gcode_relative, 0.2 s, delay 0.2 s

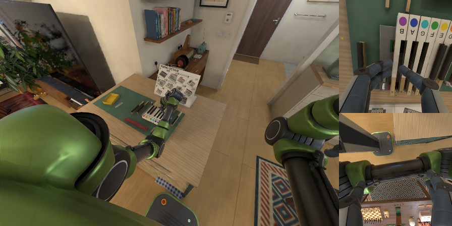R 270 -207 1447, 0 0 -100, 100 0 0, 126, tips 0 -75 146, 12 74 147, -12 74 147. L 624 383 973, 0 9 -100, -2 100 9, 14, tips 0 16 146, 12 -15 147, -12 -15 146. Base. Head 30 48. Camera 103 40 1663, 58 33 -75, 50 -87 0

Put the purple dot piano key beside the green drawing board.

T2 G91 G1 X0.3 Y-0.1 Z-6.8 A0.0 B0.0 C0.0 S13.6
